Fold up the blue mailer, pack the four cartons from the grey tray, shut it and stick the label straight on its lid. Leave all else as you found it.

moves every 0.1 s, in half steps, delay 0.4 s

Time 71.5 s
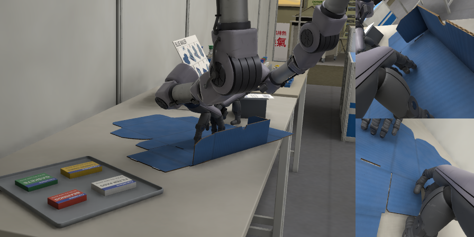C514 R543607655492600496408491461027t516517608i524576610m505544574r489540566l473538559e605524611 L526603594501600502429502429094t517506624i526398625m505398625r484398622l461401604e532538506

R502480494485500531500t502501500
R499474497489500524500t502502500
R497472493495500511500t503502499
R493470488499496502500t502503499
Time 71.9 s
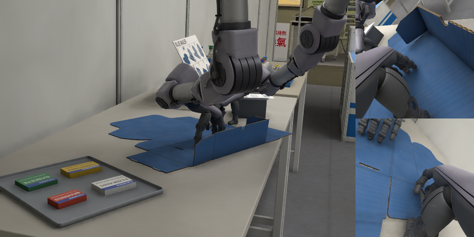C514 R541606652484598493410482461029t514515609i524576610m505544574r489540566l473538559e605525610 L526603594500600502429502429094t516506624i526398625m505398625r484398622l461401604e532538506

R489470483502486497500t503503499
R487468480503480495500t502502499
R485470478503478492500t499500500
R484474477503478492500t499499500
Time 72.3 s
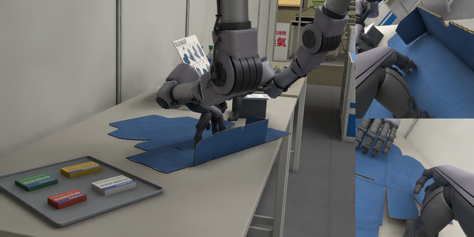C514 R540600652471595487413468462030t514515609i524576610m505544574r489540566l473538559e606525611 L526603594500600502429502429094t515506624i526398625m505398625r484398622l461401604e532538506

R479478477503478495500
R480484472503478495500
R476490470504478493500
R471496467502482497500 L498502499t500498501
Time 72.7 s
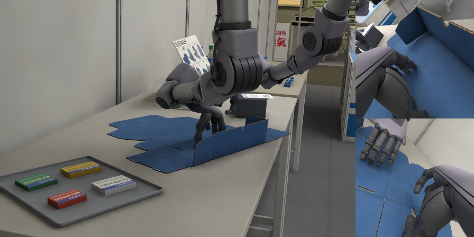C514 R537593647478596486418473449027t516518608i524576610m505544574r489540566l473538559e606526608 L526603594500600502429502429093t515506624i526398625m505398625r484398622l461401604e532538506

R466504464497492501500
R463510461495498504500 L499502497
R460512459494500506500
R459516461494500506500
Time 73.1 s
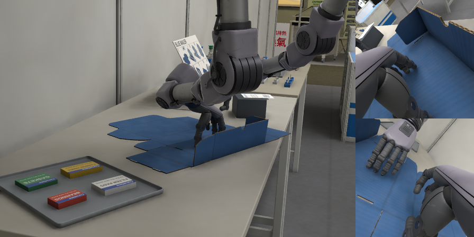C514 R532590641484598486427479436028t516517608i524576610m505544574r489540566l473538559e601526607 L526603594500600502429502429093t515506624i526398625m505397625r484398622l461401604e532538506

R464528464
R469538470499500502500
R475548476
R482520484 Lt501499500
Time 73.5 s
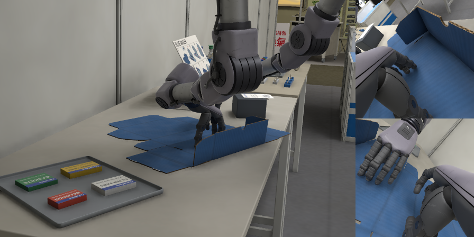C514 R524593632481597482429474435028t516517608i524576610m505544574r489540566l473538559e596526604 L526603594500600502429502429093t515505624i526398625m505398625r484398622l461401604e532538506

R493462493
R506424499
R527416506500502500500 L499504497
R551426514501502498500
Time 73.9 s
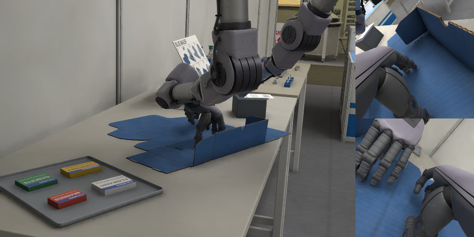C514 R517601626480596481429473435028t516517608i524576610m505544574r489540566l473538559e589524605 L526603594500600502429502429092t515505624i526398625m505398625r484398622l461401604e532538506

R576456519502502497500
R594482524502502497500
R603494525501502496500
R601498525502502494500
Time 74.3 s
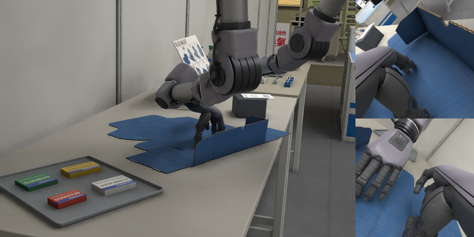C514 R519587626480596482429473435028t516517608i524576610m505544574r489540566l473538559e594529597 L526603594501600502429502429092t516505624i526398625m505398625r484398622l461401604e532538506

R602504526503502495500
R597514523503502495500
R592530520504500493500
R588544519504498493500
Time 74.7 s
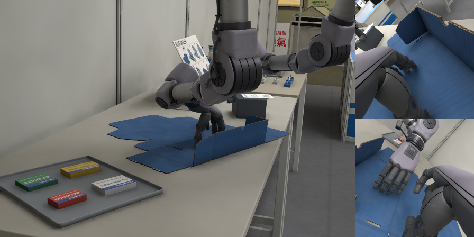C514 R541581632482597485427477436028t516517608i524576610m505544574r489540566l473538559e609533595 L526603594501600502429502429092t516505624i526398625m505398625r484398622l461401604e532538506

R586552518504498493500
R583554519507498493500
R585558520507498493500
R576550516504500493500
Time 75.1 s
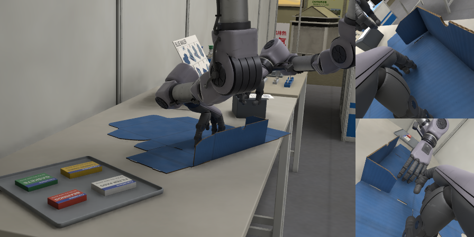C514 R562586637486598488425482436028t516517608i524576610m505544574r489540566l473538559e625532597 L526603594501600502429502429092t516505624i526398625m505398625r484398622l461401604e532538506

R541526507503500495500
R511508502
hold
hold
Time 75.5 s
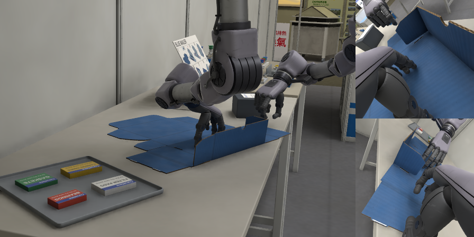C514 R581598642491599492425488435028t516517608i524576610m505544574r489540566l473538559e634530599 L526603594500600502429502429093t515505624i526398625m505398625r484398622l461401604e532538506

hold
hold
hold
R499500502
hold
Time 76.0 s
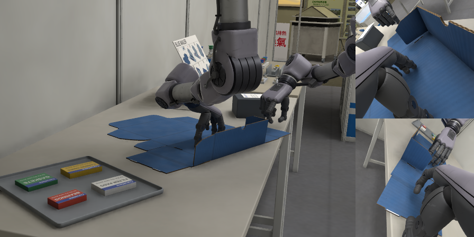C514 R584600643493599493425490434028t516517608i524576610m505544574r489540566l473538559e636530599 L526603594500600502429502429092t516505624i526398625m505398625r484398622l461401604e532538506

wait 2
R457498510500508500500 L488462497l500499500
R415498521500516500500 L470428495501498498500t500503499i500497499m500496500r500496500l499497499
R390498526500520500500 L431442496501496498500t500506499
R394498526501520498500 L405476495502494497500t499507499
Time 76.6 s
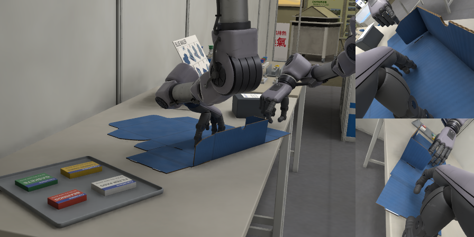C514 R583600643493599493425490434028t516517608i524576610m505544574r489540566l473538559e636530600 L526603594500600502429502429092t516505624i526398625m505398625r484398622l461401604e532538506

R398496524503520499500 L392494494502494497500
R400498525503520499500 L389496494501494498500t500502500
R408508523501518498500 L392496494500492500500t500501500
R419514521503516499500 L396502494501492498500
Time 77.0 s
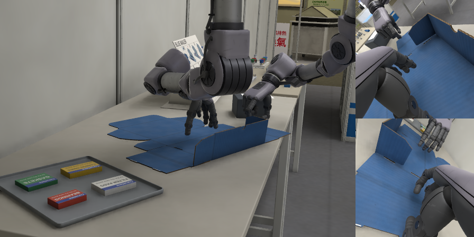C514 R566600647492599493418490444028t516517608i524576610m505544574r489540566l473538559e626530602 L516592593501600503431503428096t516509623i526395625m505394625r484394622l460398603e527538503

R455510511502510501500 L417526496
R486504503 L442548498500496500500
L476542501
L496524502
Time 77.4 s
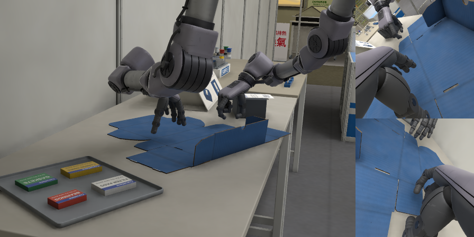C514 R545600653493600495411491456028t516517608i524576610m505544574r489540566l473538559e610528607 L492591592502600504435505424096t515512623i526395625m505394625r484394622l460398603e505537502

L504510505
L507504507
L507502507
L507502507
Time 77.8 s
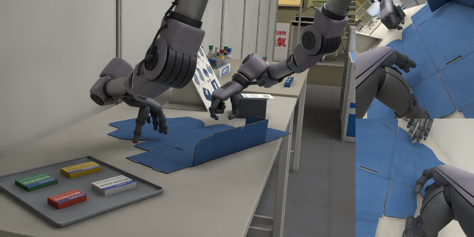C514 R541601654492600496409491458028t516517608i524576610m505544574r489540566l473538559e605526609 L482599591504600504436506423096t515512623i526395625m505394625r484394622l460398603e497534505

L504508505
L503514502
L502510501
hold
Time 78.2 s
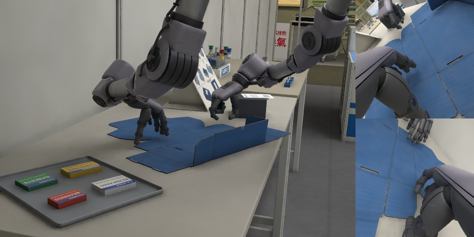C514 R541601654492600496410491458028t516517608i524576610m505544574r489540566l473538559e606526609 L483600593503600504436505423096t515512623i526395625m505394625r484394622l460398603e498535506

L500500500
hold
L500498500
L500484500501500498500
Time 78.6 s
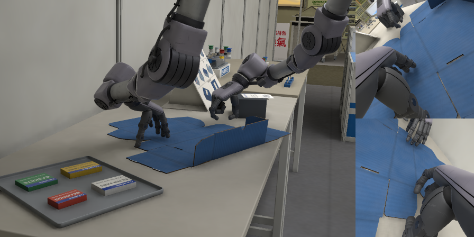C514 R541601654492600496410491458028t516517608i524576610m505544574r489540566l473538559e606526609 L483602593503600504436505423096t515512623i526395625m505394625r484394622l460398603e498535507

L498472496505500496500
L489476488508500495500
L480490480506500494500
L484504485
L494514494501500498500
L502514501
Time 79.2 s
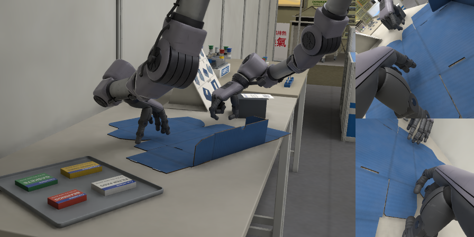C514 R541601654492600496410491458028t516517608i524576610m505544574r489540566l473538559e606526609 L483599593504600506437507423096t515512623i526395625m505394625r484394622l460398603e498535506

L504508505
L507504507
L510502511
L510500511
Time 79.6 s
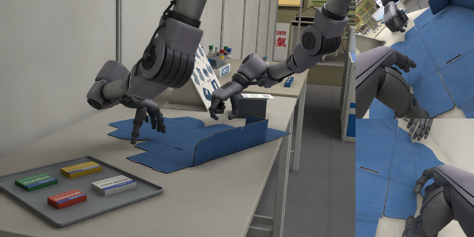C514 R541601654492600496410491458028t516517608i524576610m505544574r489540566l473538559e606526609 L481599590507599509437511423096t515512623i526395625m505394625r484394622l460398603e496534503

L507500507499500502500
L504508505493500507500
L502518501485500512500
L499512502489500510500
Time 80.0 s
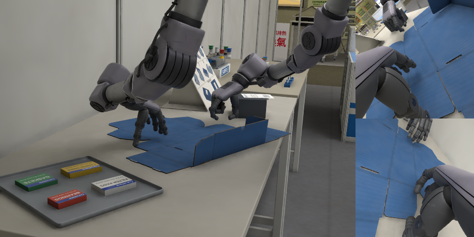C514 R541601654492600496410491458028t516517608i524576610m505544574r489540566l473538559e606526609 L482600591507599509437511423096t515512623i526395625m505394625r484394622l460398603e497535505

L500504500
hold
hold
L496498495502500497500
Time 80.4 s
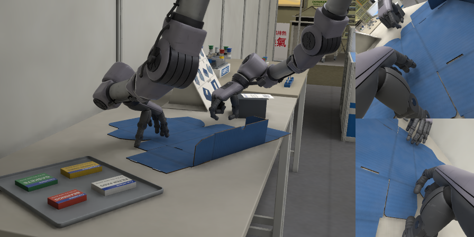C514 R541601653492600496410491458028t516517608i524576610m505544574r489540566l473538559e606526609 L483602593502600503436504423096t515512623i526395625m505394625r484394622l460398603e498535507

L491498492505500496500
L491498492
hold
hold
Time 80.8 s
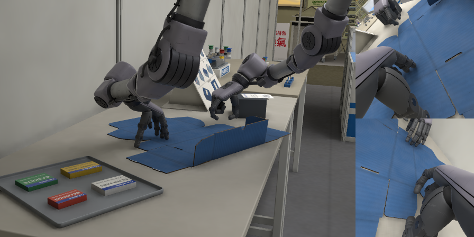C514 R541601653492600496410491458028t516517608i524576610m505544574r489540566l473538559e606526609 L483603593500600502436501423096t515512623i526395625m505394625r484394622l460398603e499535507

hold
R500524500 L503506499497500501500
R499544502 L507510500496502499500
R499530502 L504512501494502501500
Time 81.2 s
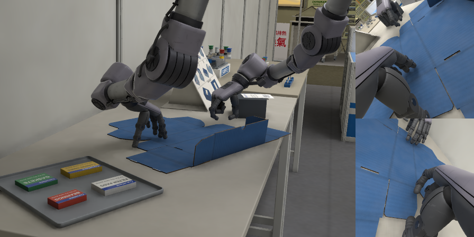C514 R541601653492600496410491458028t516517608i524576610m505544574r489540566l473538559e606526609 L482602591502600504436504423096t515512623i526395625m505394625r484394622l460398603e497535506

L501516498
Rt499500501 L501520496495500504500
R501504496 L502522494
R493504486 L503522495m500500502
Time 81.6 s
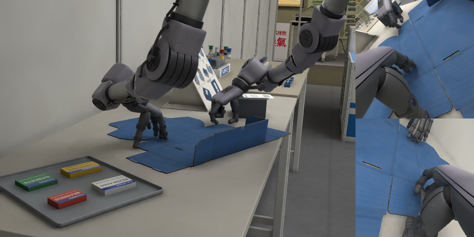C514 R541605653492600496410491458028t516517608i524576610m505544574r489540566l473538559e603524611 L482603591502600503436503423096t515512623i526395625m505394625r484394622l460398603e498535507

R482504476499498502500t499500501
R487498480493498514500 L502522494m500500503
R494490484486500529500t500502501 Lm500499503
R496482488483500534500 L500522493t500498501
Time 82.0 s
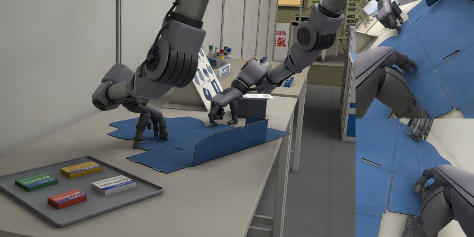C514 R541607654492600496409491458028t516517608i524576610m505544574r489540566l473538559e603523612 L482603592502600503435503424096t515512623i526395624m505394624r484394622l460398603e498535507

R495476490483500534500t502505499 Lm500497503
R492472490489500524500t504507498 Lt500497501
R490472486494500513500t504508497
R490482486t504509497 Lm500496502
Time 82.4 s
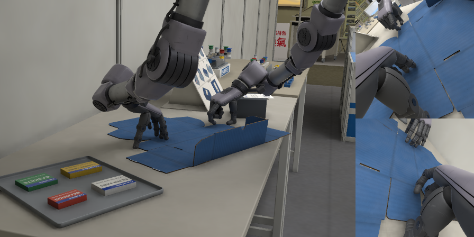C514 R539605652483598492411481458032t513513610i524576610m505544574r489540566l473538559e603524612 L482603592503600504435505424096t515514622i526395624m505395624r484394622l460398603e498535507

R490496486t505510497 Lm500495502
Rt505510497 Lt500497501
hold
Rt504508498 Lm500495501
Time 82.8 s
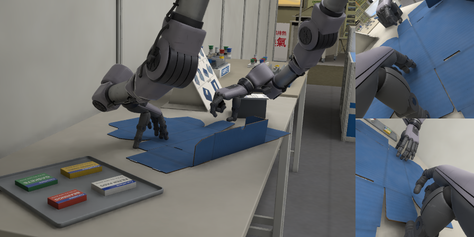C514 R539600652468594486415465460033t513512610i524576610m505544574r489540566l473538559e605523613 L482603592503600504435505424096t515513623i526395624m505396625r484394622l460398603e498535507

hold
Rt503506499 Lt499497501m500494501
Rt503505500
hold
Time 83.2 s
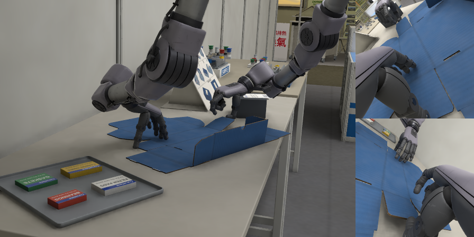C514 R538598652467593485416464460028t515517608i524576610m505544574r489540566l473538559e605524612 L482603592503600504435505424096t515513623i526395624m505395626r484394622l460398603e497535507

R488498482498496499500 Lm500493500
R485484476501488496500
R479476470503480492500t503506500 Lm500493500
R476476463504478491500 Lm500493500
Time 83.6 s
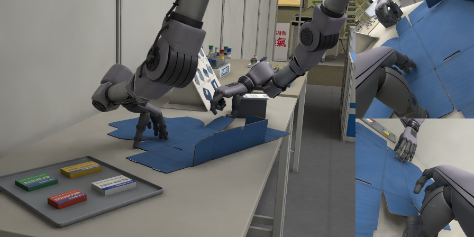C514 R538598652467593485416463460027t516518607i524576610m505544574r489540566l473538559e605524612 L482603592503600504435505424096t515512623i526395624m505395626r484394622l460398603e497535507

R476482460504478491500
R476488460503478492500
R475496457503478492500t501506500
R473504454503478492500t501506501
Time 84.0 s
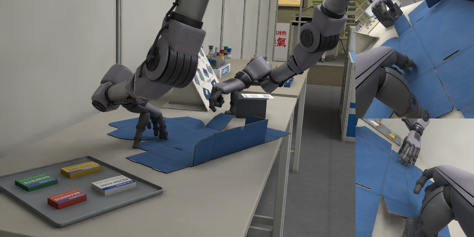C514 R537594650472595484418468452028t516517608i524576610m505544574r489540566l473538559e605524611 L482603592503600504435505424096t515512623i526395624m505394625r484394622l460398603e497535507

R471502460502482497500t500503501 Lt500499500
R470500466499492502500t499500501
R466508461495498504500 Lt500501500m500498501
R465512458494500506500t498498500 Lt500501500
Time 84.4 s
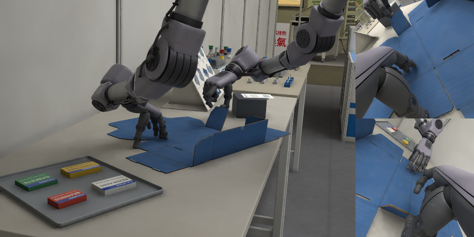C514 R533590645480597485424475440026t517518607i524576610m505544574r489540566l473538559e601525608 L482603592503600504435505424096t515511623i526395624m505393625r484394622l460398603e498535507

R466516461497500505500t499497500 Lm500499502
R468528465498500503500 Lt500501500
R472538470t499498499 Lt499502500m500499502
R478548476 Lm500500501
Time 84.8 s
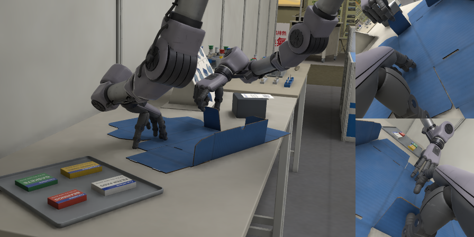C514 R526591635483597484430477433023t517522609i524576610m505544574r489540566l473538559e595526605 L481603591502600504435504424096t515511623i526395624m505391625r484394622l460398603e498535507

R487522484t499499499
R496466495 Lt500502500
R509428501 L507512497m500501502
R527418506 L509476497
